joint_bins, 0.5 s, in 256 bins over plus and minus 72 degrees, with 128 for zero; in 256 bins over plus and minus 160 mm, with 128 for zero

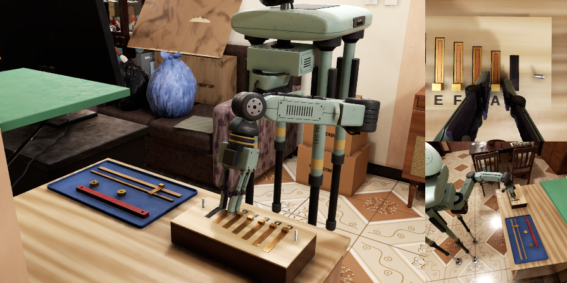R joints -78 95 77 113 -88 -84 -36, 722 162 88, 33 0 -94, 1 -100 0, 19. Torso joints 616. Base. Camera 1513 684 612, -76 -55 -35, -59 81 0

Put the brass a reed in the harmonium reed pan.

129 133 124 127 123 126 128 41 128 128 128 128
